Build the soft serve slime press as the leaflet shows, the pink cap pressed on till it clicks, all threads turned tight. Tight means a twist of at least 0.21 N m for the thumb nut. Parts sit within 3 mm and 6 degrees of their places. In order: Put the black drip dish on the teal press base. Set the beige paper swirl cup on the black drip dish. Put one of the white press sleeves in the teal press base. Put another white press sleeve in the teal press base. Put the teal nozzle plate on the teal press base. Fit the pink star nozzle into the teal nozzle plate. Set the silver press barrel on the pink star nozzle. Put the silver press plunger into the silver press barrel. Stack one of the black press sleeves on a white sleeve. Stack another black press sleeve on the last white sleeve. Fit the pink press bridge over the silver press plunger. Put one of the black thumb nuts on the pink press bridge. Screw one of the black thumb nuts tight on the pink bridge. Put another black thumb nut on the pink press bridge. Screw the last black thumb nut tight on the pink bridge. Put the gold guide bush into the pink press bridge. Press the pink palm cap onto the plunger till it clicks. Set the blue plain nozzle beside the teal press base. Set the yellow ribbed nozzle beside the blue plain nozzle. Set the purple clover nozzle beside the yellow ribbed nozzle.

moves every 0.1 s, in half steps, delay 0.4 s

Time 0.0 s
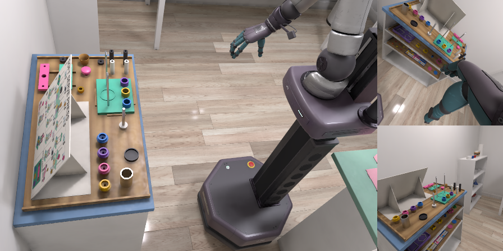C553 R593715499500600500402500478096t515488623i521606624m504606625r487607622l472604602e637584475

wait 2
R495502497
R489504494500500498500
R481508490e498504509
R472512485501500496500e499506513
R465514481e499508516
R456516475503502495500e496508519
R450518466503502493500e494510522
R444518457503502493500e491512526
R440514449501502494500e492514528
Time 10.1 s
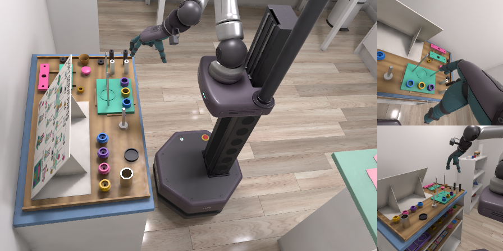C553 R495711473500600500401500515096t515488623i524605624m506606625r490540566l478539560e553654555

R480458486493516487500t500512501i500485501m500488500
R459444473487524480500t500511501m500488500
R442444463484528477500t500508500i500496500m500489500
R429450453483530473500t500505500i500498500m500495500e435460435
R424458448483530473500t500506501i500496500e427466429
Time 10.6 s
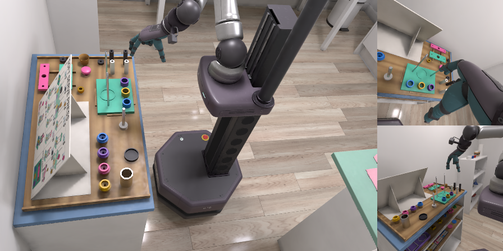C553 R494709472502600499402502517096t515490624i524602625m506604625r490540566l478539560e552653554

R421466445483532473500t500519500i499489500m500493499r500500497l501501498e423476428
R419470445484532475500t500506500i500499500m500497500r500500499l501500500e421486428
R419476445484532475500t500497499i500503500m500501500e417498429
R419480445484532475500r500500501l500500501e415510430
R419484443483532473500e415520430
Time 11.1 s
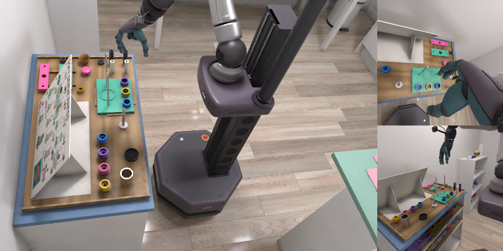C553 R481698463520597485410524536072t515504625i524589626m506591625r490540566l478539560e541645542

R419486443482532476500e415528428
R419488443482532476500e416534425
R419492445482532476500e420540423
R419496445483532473500e422546416
R419500443483532473500e427552410
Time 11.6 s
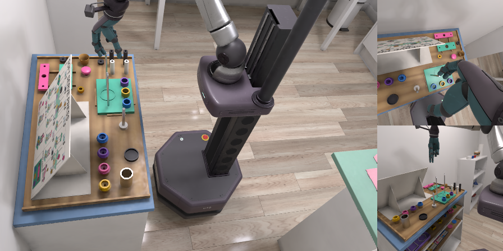C553 R462693449533588466429547552071t515504624i524590626m506591625r490540566l479539559e522645526

R419506443484530475500e434556405
R424512448484530475500e442558403
R441522459485526479500e454554420
R461528472488522484500
R480520486
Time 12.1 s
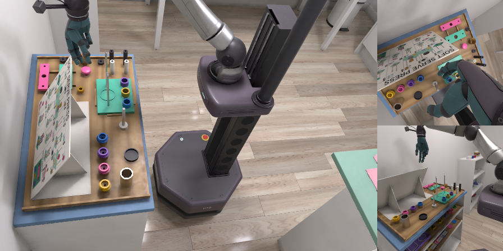C553 R444692436540575447455566559072t515504624i524590626m506591625r490540566l479539559e505654508

R493508498497506497500
hold
hold
hold
hold
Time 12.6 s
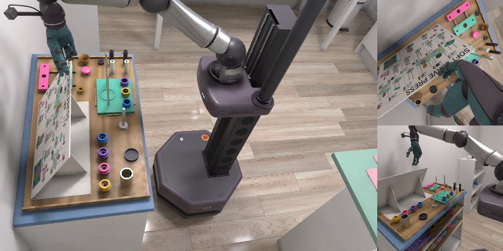C553 R433696428539564434474576559072t515504624i524590626m506591625r490540566l479539559e495664493

R502498501
R505496503
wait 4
R521494493503490505500
R543492483507482513500
R566504476510472518500
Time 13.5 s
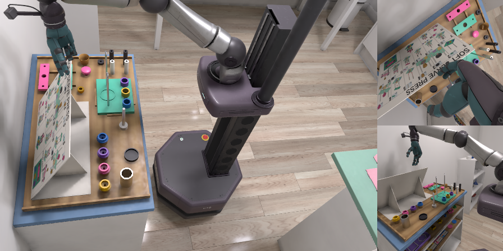C553 R433696428539564434474577559072t515504624i524590626m506591625r490540566l479539559e495664493

R579524471513468521500e522472540
R585542469514464523500
R585550467514462523500
R583556470514462523500
R579558471514462523500e514484515
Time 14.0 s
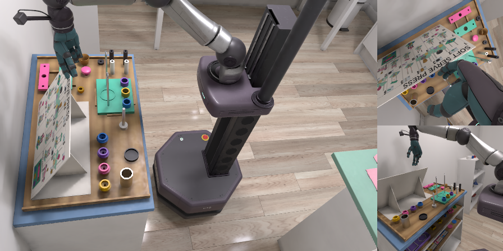C553 R441696425542570442462571559072t515504624i524590626m506591625r490540566l479539559e498660496

R577562471514462523500e510490508
R575566472514462523500e506492501
R574570472514462523500e504490493
R570572475514462523500e503492487
R566576476514462523500e499494480
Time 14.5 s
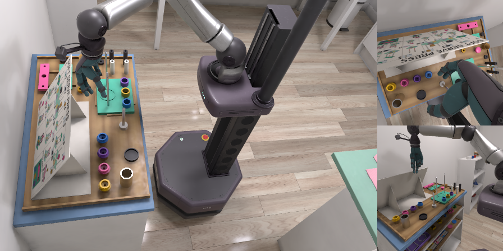C553 R459709418541583463434556550072t515504624i524590626m506591625r490540566l479539559e502655502

R564578476514464523500e495498472
R560582477514464523500e494500466
R557584480512462524500e491504461
R551586482514462523500e489508453
R548590484514462523500e485514446
